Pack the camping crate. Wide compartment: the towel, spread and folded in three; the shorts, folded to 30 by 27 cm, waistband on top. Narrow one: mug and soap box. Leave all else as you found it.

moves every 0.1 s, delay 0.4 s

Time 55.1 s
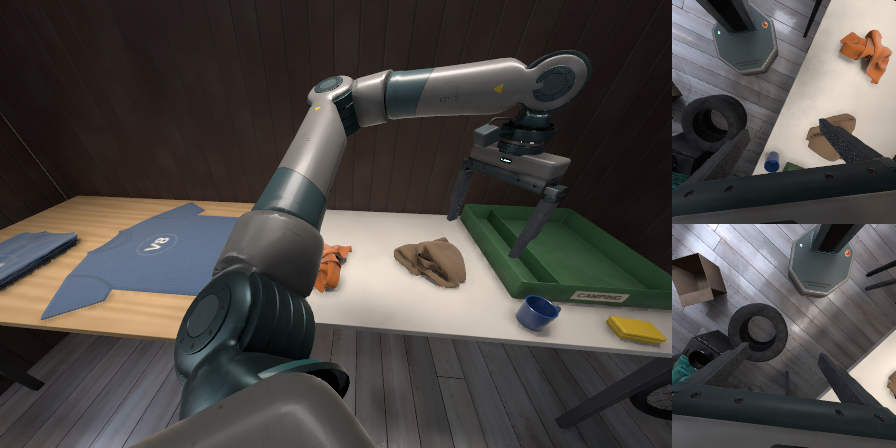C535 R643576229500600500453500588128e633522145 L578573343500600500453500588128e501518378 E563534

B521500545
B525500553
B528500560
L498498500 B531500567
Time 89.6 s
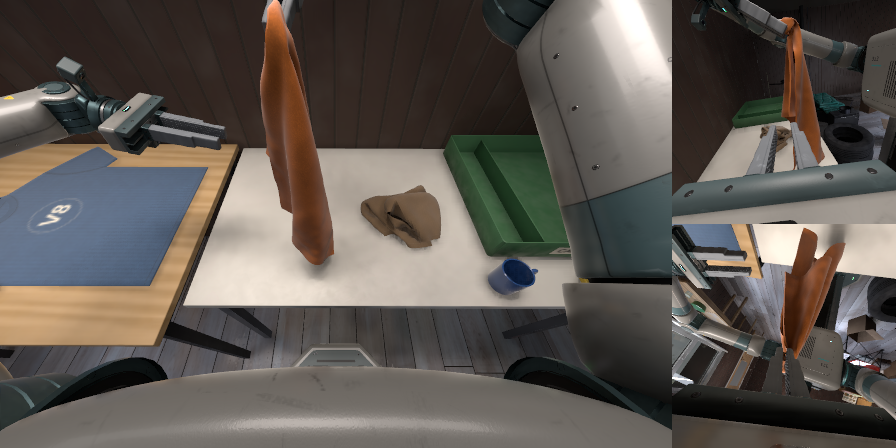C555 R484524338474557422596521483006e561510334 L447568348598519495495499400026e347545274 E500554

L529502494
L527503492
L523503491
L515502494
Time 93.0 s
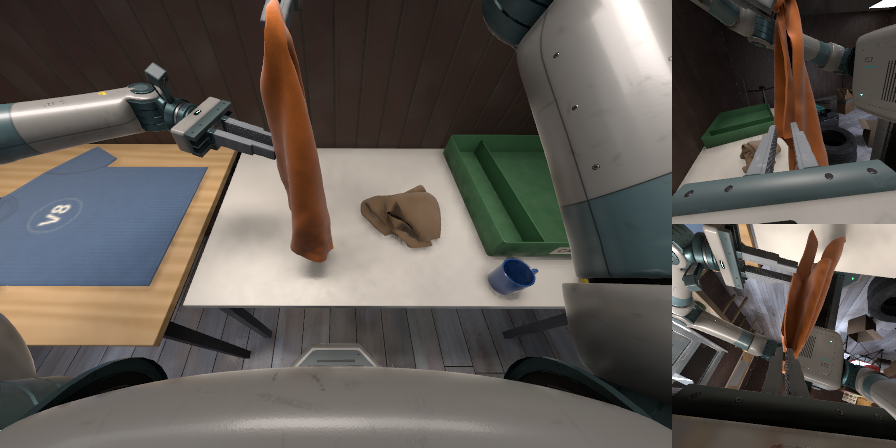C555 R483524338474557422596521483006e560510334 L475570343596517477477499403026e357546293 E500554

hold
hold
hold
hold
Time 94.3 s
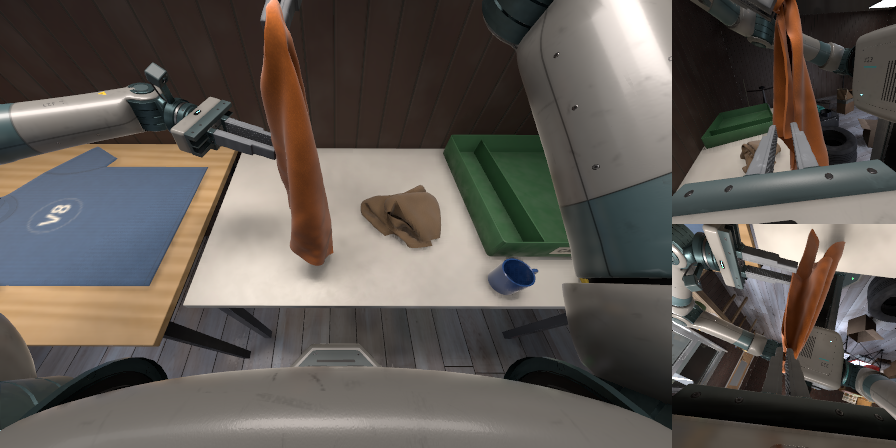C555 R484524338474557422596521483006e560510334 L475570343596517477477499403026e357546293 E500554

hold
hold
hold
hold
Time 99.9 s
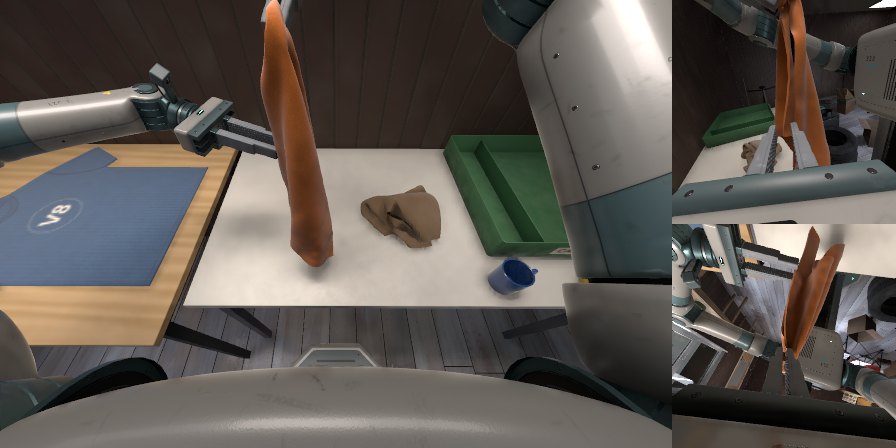C555 R484524338474557422596521483006e560510334 L475571345596517477477499403026e358545295 E500554

hold
hold
hold
hold
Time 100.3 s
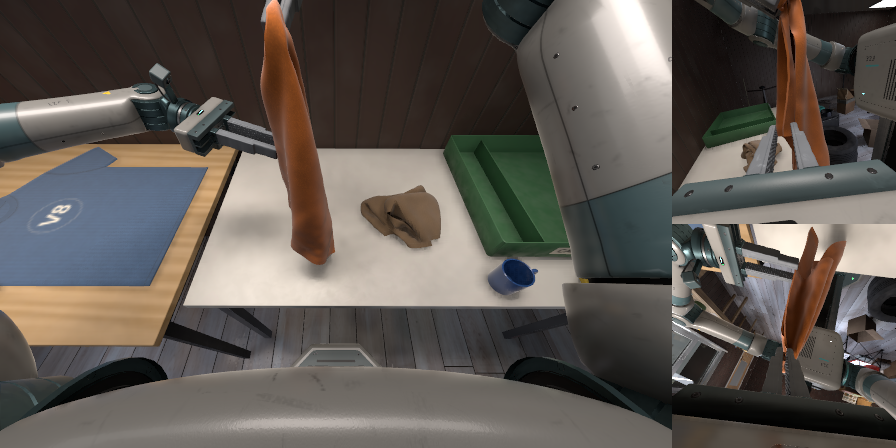C555 R484524338474557422596521483006e560510334 L475571345596517477477499403026e358545295 E500554

hold
hold
hold
hold
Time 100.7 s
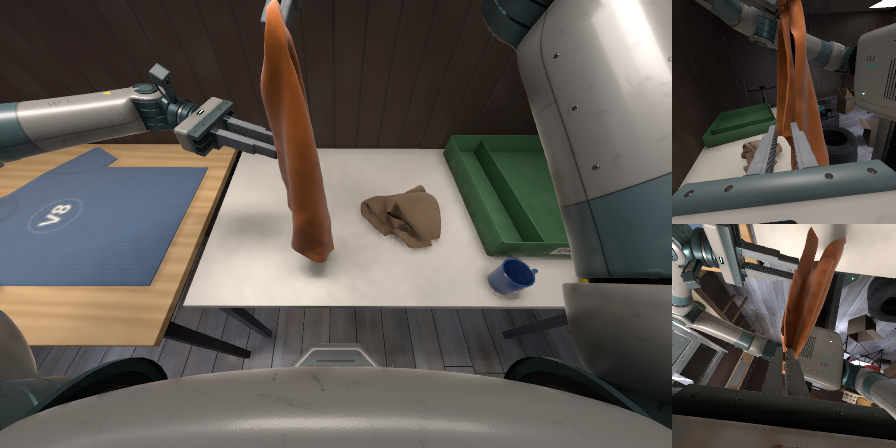C555 R484524338474557422596521483006e560510334 L475571345596517477477499403026e358545295 E500554

hold
hold
hold
hold
hold
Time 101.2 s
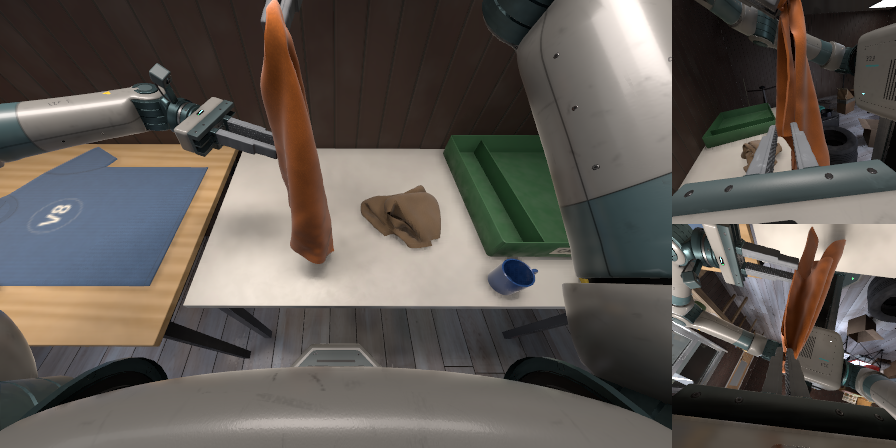C555 R484524338474557422596521483006e560510334 L475571345596517477477499403026e358545295 E500554

hold
hold
hold
hold
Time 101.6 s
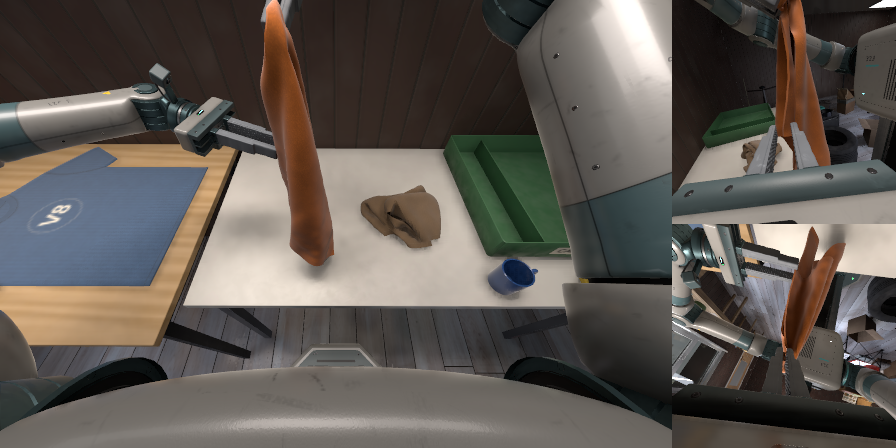C555 R484524338474557422596521483006e560510334 L475571345596517477477499403026e358545295 E500554

hold
hold
L496498499501503500503
L490497500500506500500
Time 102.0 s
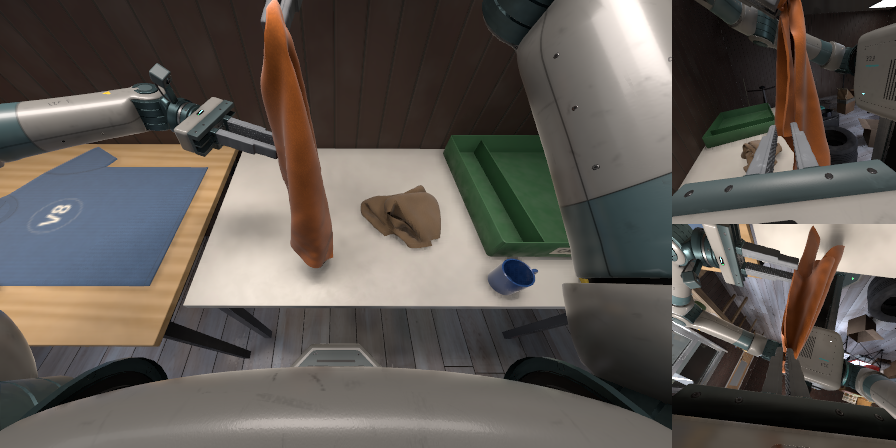C555 R484524338474557422596521483006e560510334 L475571345596517477477499403026e358545295 E500554

L485496501500508500500
L484496501500510500500
L488497500500511500500
L494497499500513500500
L499498499500513499500
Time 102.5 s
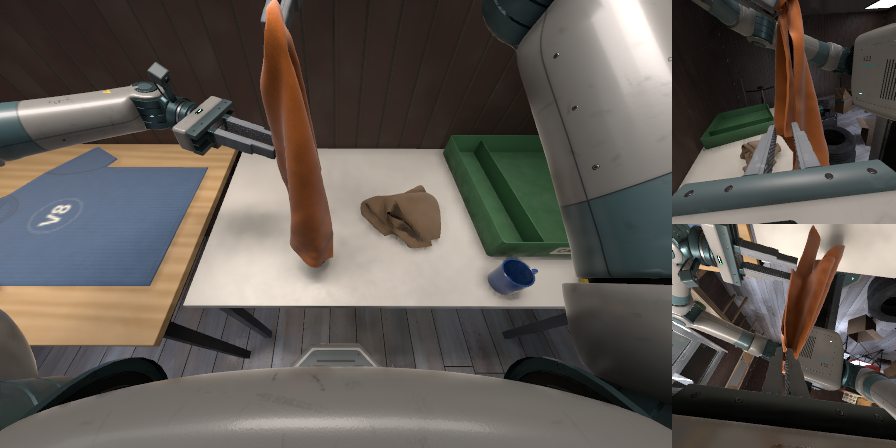C555 R484524338474557422596521483006e560510334 L475571345595517475475500403029e358545295 E500554

L500498499500513499500
L500498499499513499500e524501526
L499497499499514499500
L499498499499514499500
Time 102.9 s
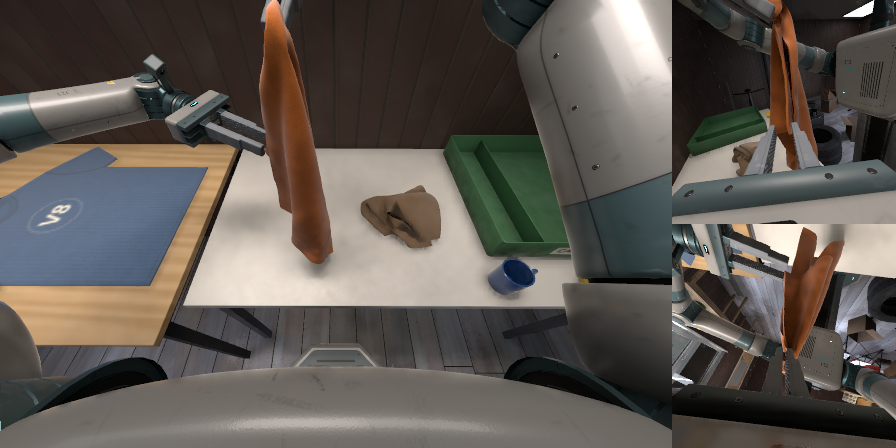C555 R484524338474557422596521483006e560510334 L469570346591517463462500407029e362546300 E500554

L499499499500513499500
L499499499500512500500
L499498498500511500500
L500498498499510500500
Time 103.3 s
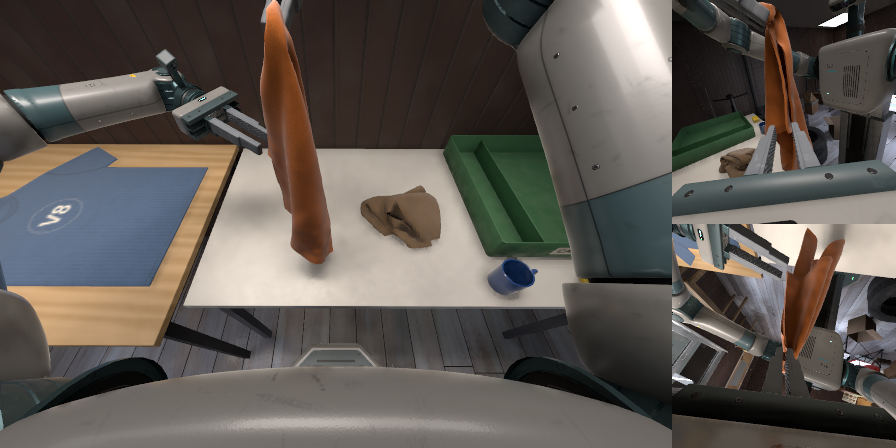C555 R483524338474557422596521483006e560510333 L469570346585516450450500414029e369546308 E500554

L500498497499509499500
hold
hold
hold
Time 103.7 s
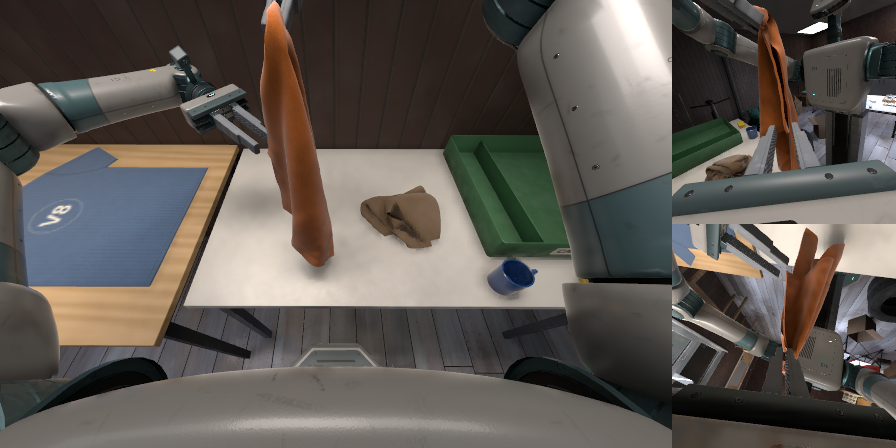C555 R483524338474557422596521483006e560510333 L468570346576515436436500423029e376547314 E500554

hold
hold
hold
hold
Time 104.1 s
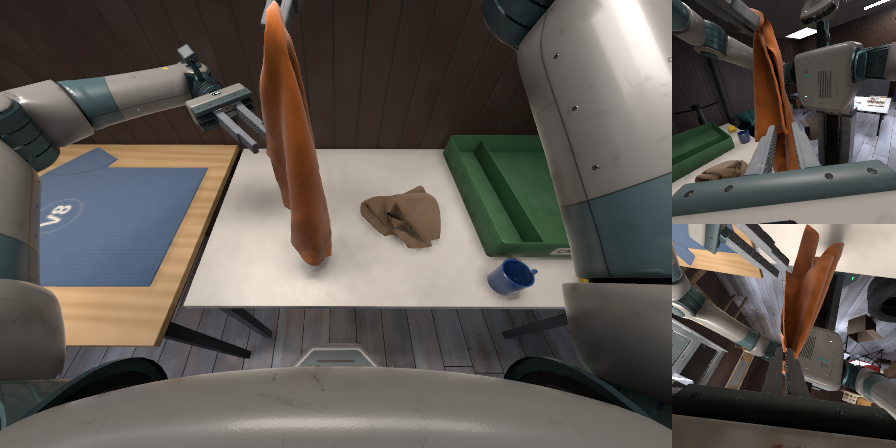C555 R483524338474557422596521483006e560510333 L467570345571513430430499429029e380548317 E500554

hold
L501499499
hold
hold
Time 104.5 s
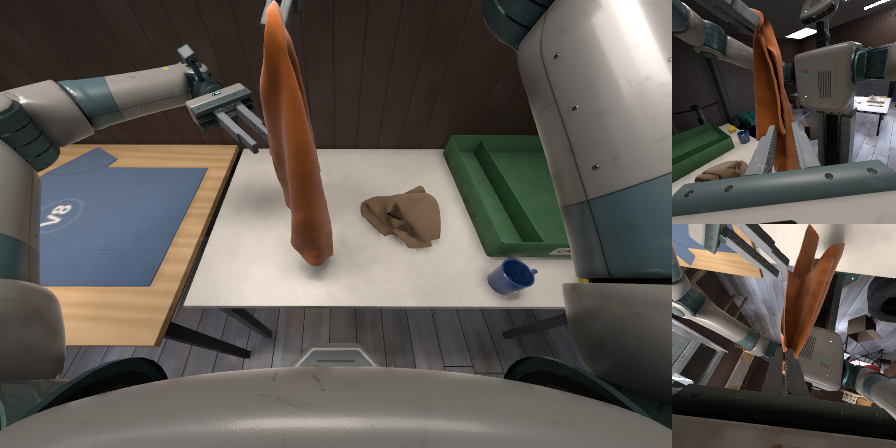C555 R483524338474557422596521483006e560510333 L467570345571513430430500429029e380548317 E500554

hold
hold
hold
hold
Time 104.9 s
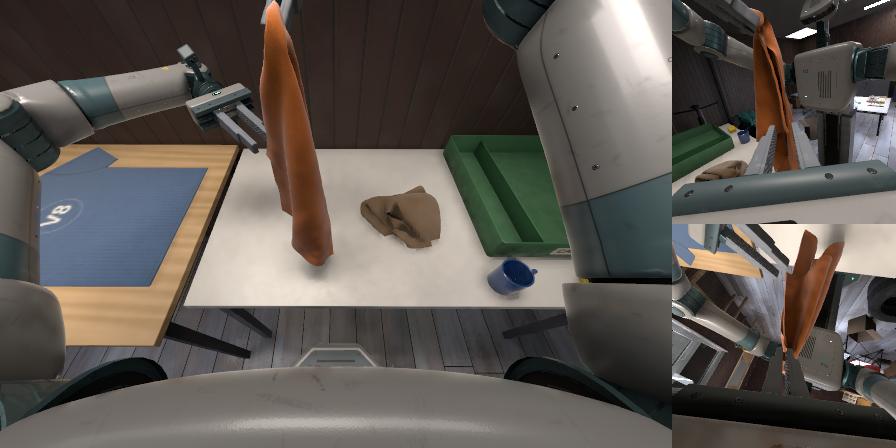C555 R483524338474557422596521483006e560510333 L467570346571513430430500429029e380548318 E500554

hold
hold
hold
hold
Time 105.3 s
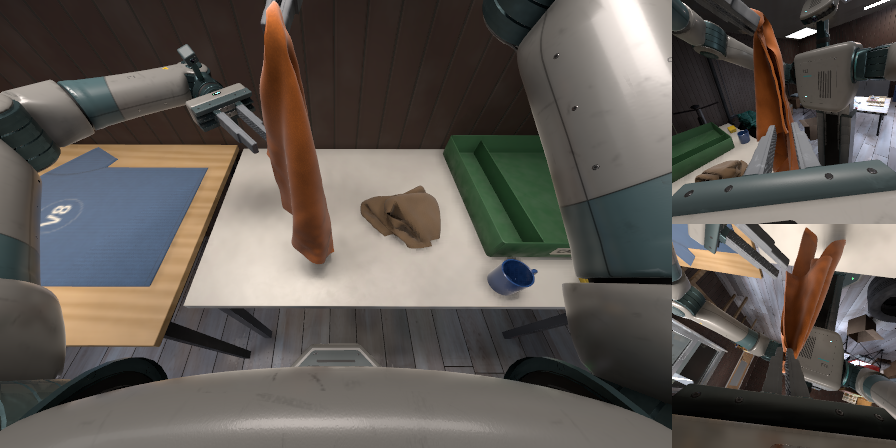C555 R483524338474557422596521483006e560510333 L467570346571513430430500429029e380548318 E500554

hold
hold
hold
hold
hold
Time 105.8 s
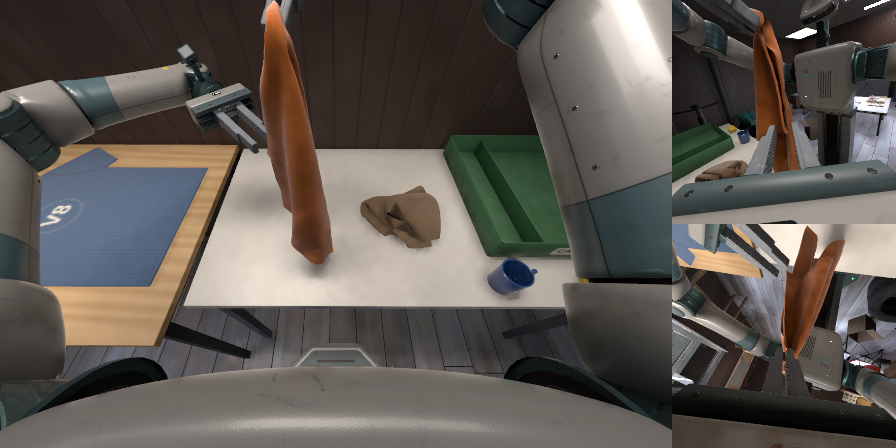C555 R483524338474557422596521483006e560510333 L467570346571513430430500429029e380548318 E500554

hold
hold
hold
hold
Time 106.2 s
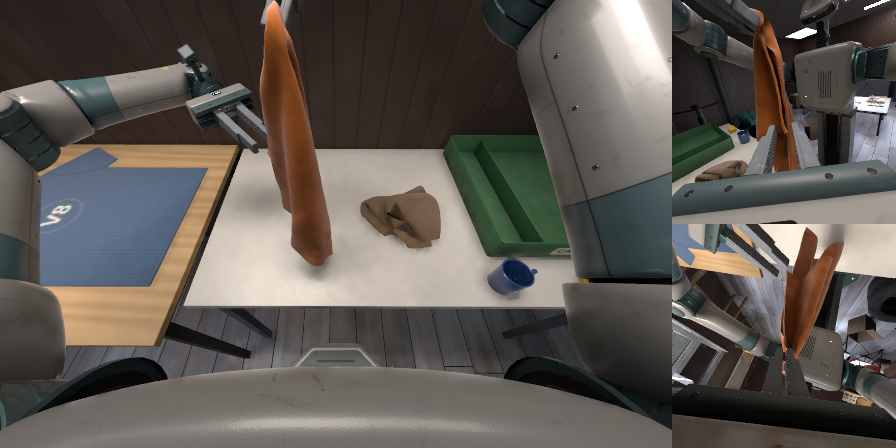C555 R483524338474557422596521483006e560510333 L467570346571513430430500429029e380548318 E500554

hold
hold
hold
hold
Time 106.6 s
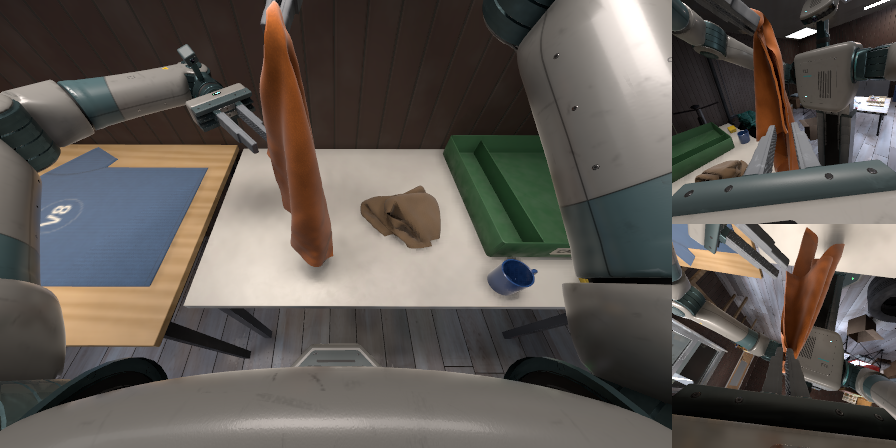C555 R483524338474557422596521483006e560510333 L467570346571513430430500429029e380548318 E500554

hold
hold
hold
hold
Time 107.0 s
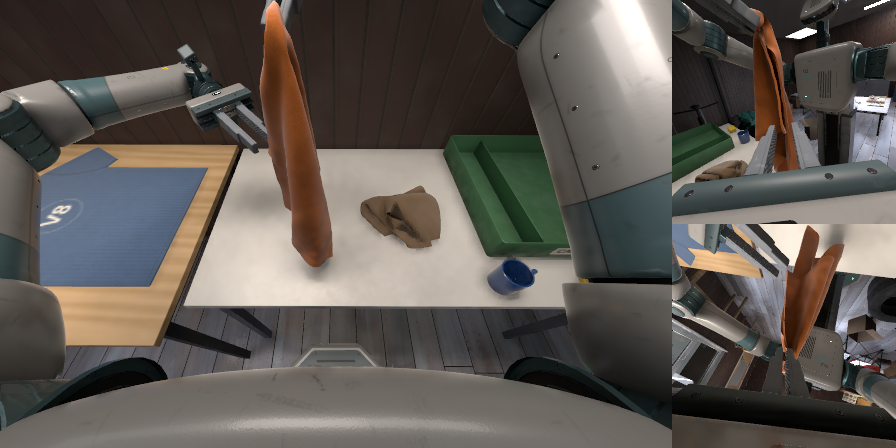C555 R483524338474557422596521483006e560510333 L467570346571513430430500429029e380548318 E500554

hold
L504500496
L507501493
L510502490
L511502489e502499502
L511502489
L510501491
L507501493
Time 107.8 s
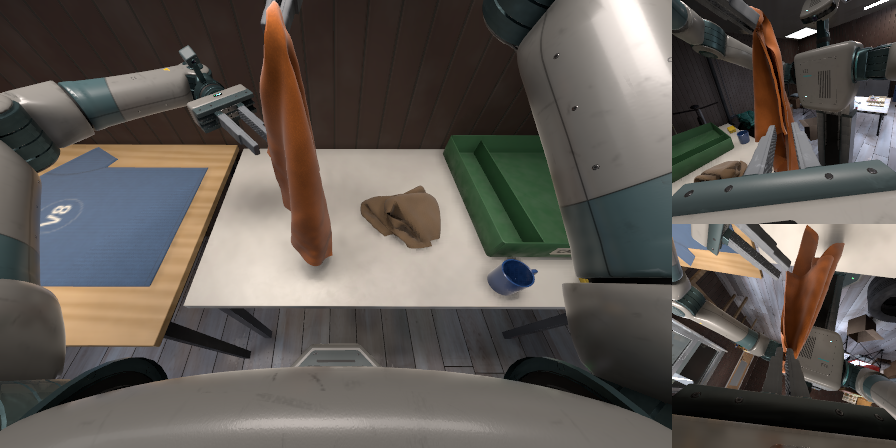C555 R483524338474557422596521483006e560510333 L468570345571513430430500429029e380548317 E500554

L504500496
hold
hold
hold
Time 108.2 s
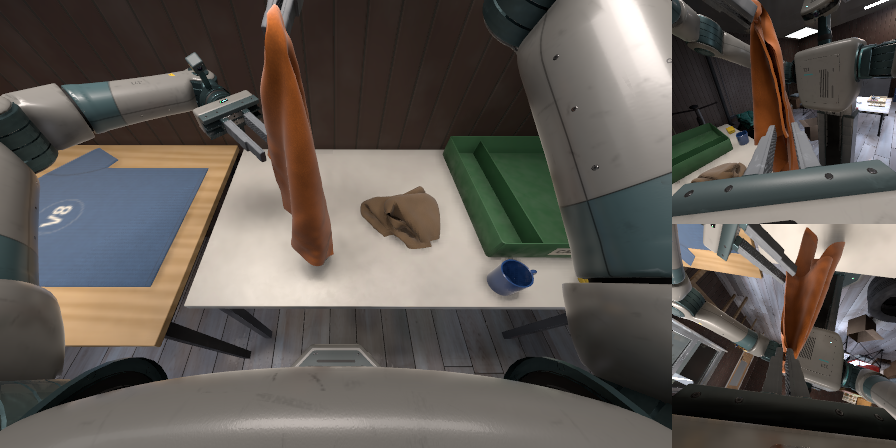C555 R483525338474557422596521483006e561510334 L472572341571513430430499429029e379548317 E500554

hold
hold
hold
L501499499501500500471
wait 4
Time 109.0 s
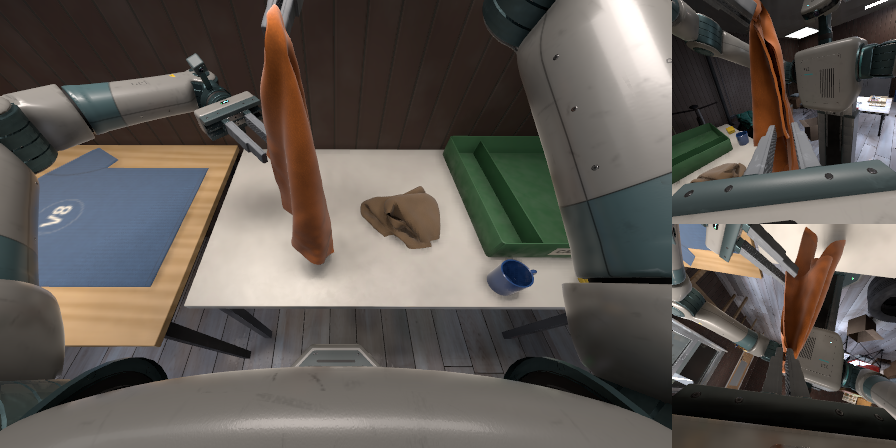C555 R483525338474557422596521483006e561510334 L472572341571513430430500429029e379548317 E500554

hold
hold
hold
hold
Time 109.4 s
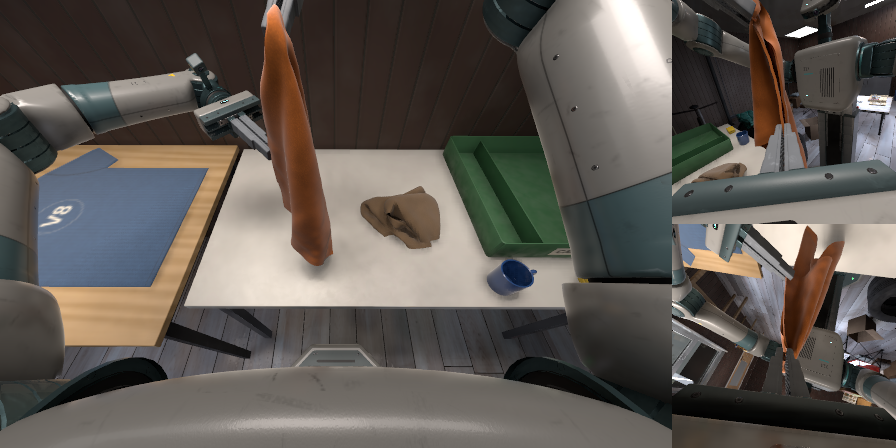C555 R483525338474557422596521483006e561510334 L472572341571514431430500429003e379548317 E500554

hold
hold
hold
hold
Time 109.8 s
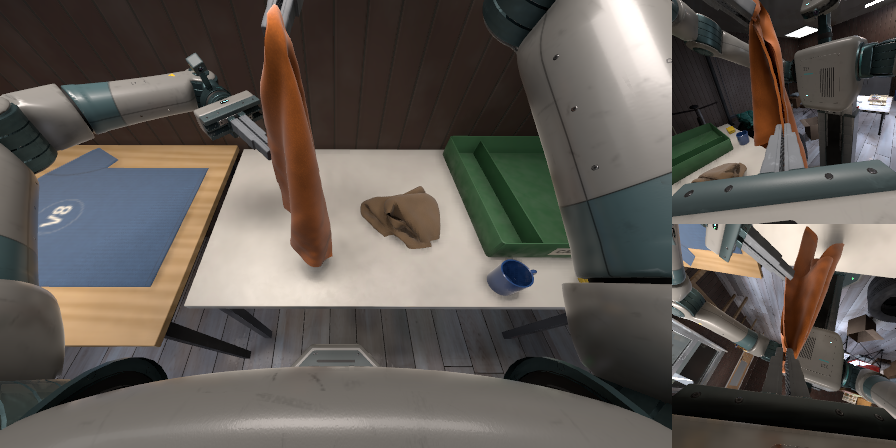C555 R483525338474557422596521483006e561510334 L472572341571514431430500429003e379548317 E500554

hold
R503499500500502499500 L499497499500499502500
R504499502500504499500e502505502 L497496500501498503500
R505499502500506498500e507507503 L495495501501497504500
R505499502500507498500e509508503 L494494502502496504500
R505500502500508497500e511507502 L492493502502495505500
R505500503500509497500e513507501 L491493503502495505500
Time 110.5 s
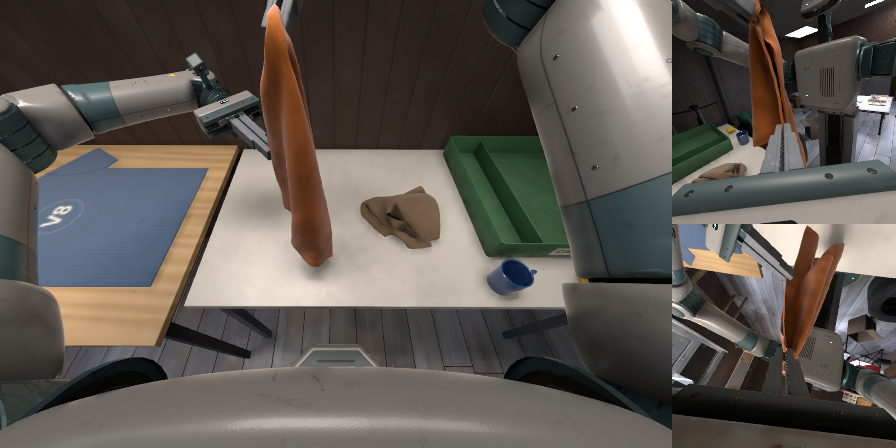C555 R483525338474557422596521483006e561510334 L472572341571514431430500429003e379548317 E500554

R505501503500510496500e513509502 L491492503502494506500
R506500503500511496500e515511503 L491492503502494506500
R506501504500512496500e516512503 L490491503503494507500
R506501504500513496500e519508501 L490490503503493507500
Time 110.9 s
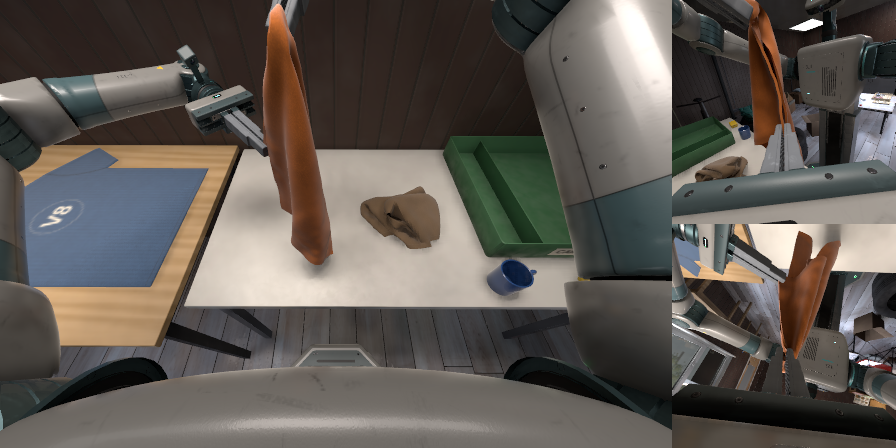C555 R485525340469558425595518475006e565512334 L469570342573519434433498426003e376545314 E500554

R506501505500514496500e520504499 L489489504503493507500
R505501504500514496500e520505499 L489488504503493508500
R505502505500515496500e519508500 L489488504504493508500
R505502505500515496500e518507500 L489488504504492508500
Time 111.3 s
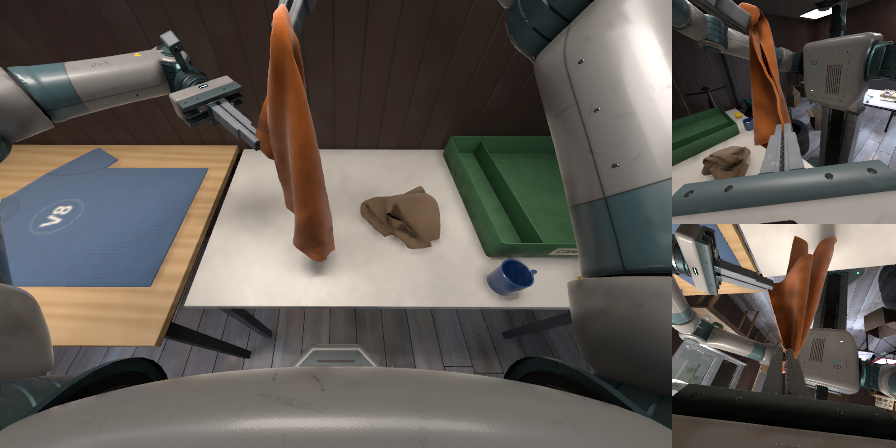C555 R486525341463560429592515465006e571515335 L466568343575524439438495422003e372541311 E500554

R505503505500514496500e518503498 L490488504503492508500
R505502505500514496500 L490487504503492507500
R504502505500514496500 L490487504503493508500
R505503505500515495500e516501497 L490487504503493508500
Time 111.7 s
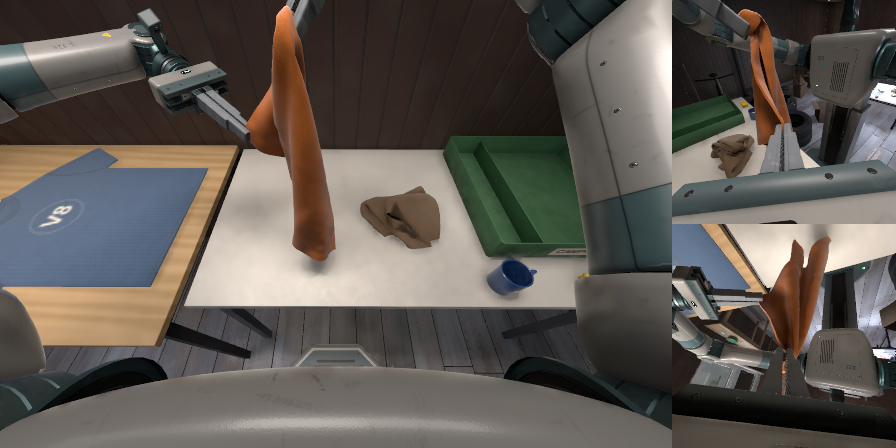C555 R487526343454562436585510448006e579516335 L462564345578535447446493416003e368535306 E500554

R504503505500514495500e513505498 L491487504503493508500
R504503505500514496500e514506498 L491488504503492507500
R503503505500514496500e513501497 L491488504504492508500
R503503505500515496500e514496495 L491487504504492508500
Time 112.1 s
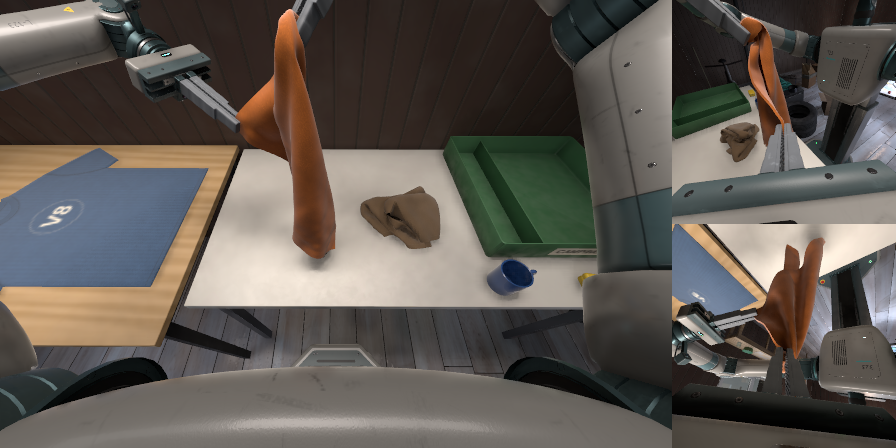C555 R489528346447565445575506434006e586516334 L458560347578543456455492411003e365530301 E500554

R503503505500515495500 L491486504504493508500
R504504505500514496500 L492486504503493508500
R503504506500514496500 L492486504503493508500
R502504506500514496500 L492486505503492508500
